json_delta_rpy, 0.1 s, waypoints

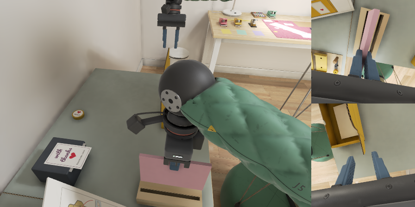R 681 -183 985, -3 31 -95, 100 -1 -3, 36. L 621 349 944, 0 0 -100, -1 -100 0, 7. Base. Camera 637 595 1328, 10 -75 -65, -99 -14 2

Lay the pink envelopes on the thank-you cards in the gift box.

{"right": {"position": {"x": -0.2, "y": -0.6, "z": 0.1}, "rotation": {"roll": 0.3, "pitch": 0.0, "yaw": -0.5}}, "left": {"position": {"x": -6.1, "y": -21.1, "z": 29.8}, "rotation": {"roll": 1.8, "pitch": -1.7, "yaw": -5.7}, "grip": 0.00}, "base": {"forward": 0.1, "left": -0.4, "turn_left": 0.0}}
